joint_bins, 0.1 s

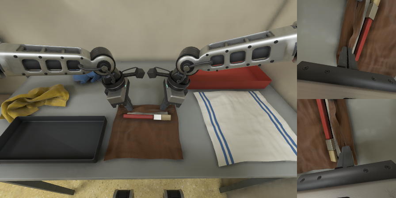R joints 101 30 -117 103 -80 53 -22, 422 -59 25, 1 25 -97, 100 0 1, 0. L joints 90 35 -104 104 -88 63 -23, 421 73 25, 0 -25 -97, -100 0 0, 2. Torso joints 346. Base. Head 0 49. Camera 117 0 417, 66 0 -75, 0 -100 0

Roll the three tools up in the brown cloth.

128 128 128 128 128 128 128 2 128 128 128 128 128 128 128 8 128 128 128 128 128 128
